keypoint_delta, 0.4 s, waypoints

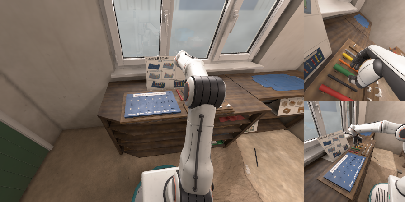R 324 493 698, 0 100 0, 99 0 13, 31, tips 21 40 177, 34 92 178, 9 93 178, -14 57 94, -30 55 85. Base. Head -7 42. Camera 578, 0 67 74, 100 0 0

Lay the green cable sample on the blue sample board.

R501542501496501500505501500t500501500i500501500m501500500r500500500l500500500 B500500500 E500500
